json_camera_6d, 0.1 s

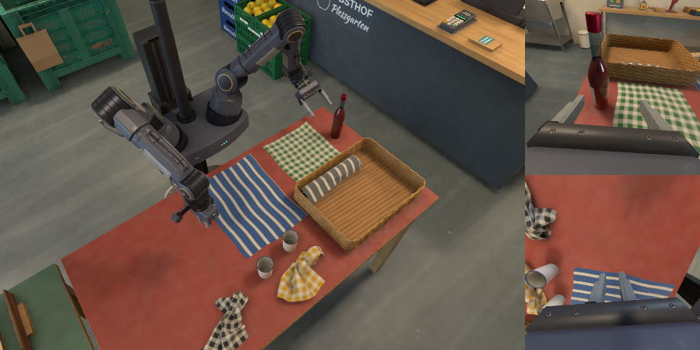R -195 160 1181, 1 59 81, -80 -48 36, 22. L 260 -297 1556, 59 81 1, -75 55 -36, 100. Base. Camera 1216, -1 -59 -80
{"right": {"position": [-0.195, 0.160, 1.181], "rotation": [-0.605, 0.646, -0.466, -0.796, -0.485, 0.363], "gripper": 0.022}, "left": {"position": [0.260, -0.297, 1.556], "rotation": [0.298, -0.210, -0.931, -0.753, 0.548, -0.365], "gripper": 0.100}, "base": [0.000, 0.000, 0.000]}

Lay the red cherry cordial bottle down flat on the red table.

{"right": {"position": [-0.195, 0.160, 1.182], "rotation": [-0.605, 0.645, -0.466, -0.796, -0.485, 0.362], "gripper": 0.022}, "left": {"position": [0.279, -0.300, 1.568], "rotation": [0.296, -0.275, -0.915, -0.711, 0.576, -0.403], "gripper": 0.100}, "base": [0.000, 0.000, 0.000]}
